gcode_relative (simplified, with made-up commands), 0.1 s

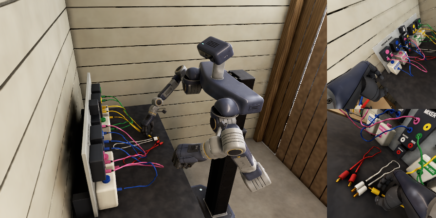R 353 -277 25, -4 15 -99, 87 49 4, 23, tips 15 28 124, 23 65 126, 6 65 125, -10 40 66, -21 39 59. L 367 438 407, 12 -25 -96, -88 43 -22, 12, tips 15 -28 124, 16 -66 125, 6 -44 75, -10 -40 66, -21 -39 59. Base. Camera 602 1031 1014, -23 -83 -51, -97 25 2

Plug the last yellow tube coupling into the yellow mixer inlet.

T1 G91 G1 X-1.0 Y0.3 Z-1.6 A0.0 B0.0 C0.0 S23.0
T2 G91 G1 X0.0 Y0.0 Z0.0 A0.0 B0.0 C0.0 S12.3
